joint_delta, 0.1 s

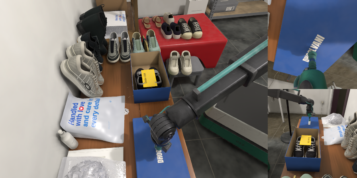R joints -69 71 167 167 0 -71 72, 330 716 476, 0 -1 -100, -5 -100 1, 40. Torso joints 432. Camera 239 917 1101, 46 -46 -76, -75 -66 -6

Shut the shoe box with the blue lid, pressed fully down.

R500489503503500512500460
